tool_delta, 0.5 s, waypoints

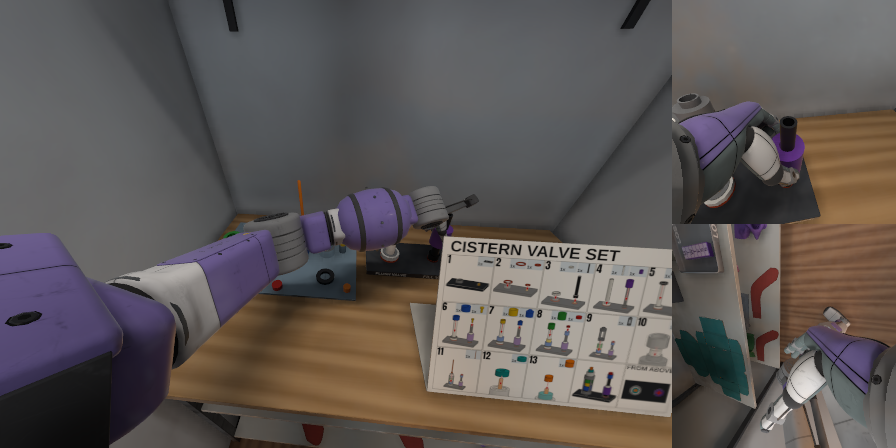R 121 661 -101, -75 13 65, 22 97 6, 96, tips 15 -12 123, 21 106 124, 4 106 125, -13 107 122. L 290 399 478, 54 84 2, 5 0 -100, 44, tips 15 -16 125, 23 -75 126, 6 -75 125, -10 -43 56. Base. Head 35 37. Camera 1338, 0 61 79, 100 0 0

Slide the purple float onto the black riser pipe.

R500500500t500500500i500500500m500500500r500500500 L478500534500500500485t500489498i499505499m501505499r500500500 B500500500
